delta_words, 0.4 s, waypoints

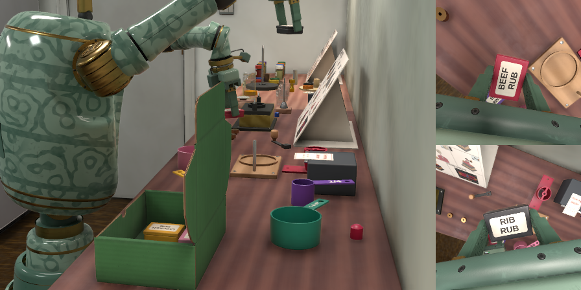R 194 74 1657, 20 98 7, 39 -2 -92, 66. L 37 310 1702, 20 98 8, 39 -1 -92, 47. Base. Camera 438, 0 24 97, 100 0 0

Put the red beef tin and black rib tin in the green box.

R left 1 up 1 close 10 L left 1 close 10 B453433437
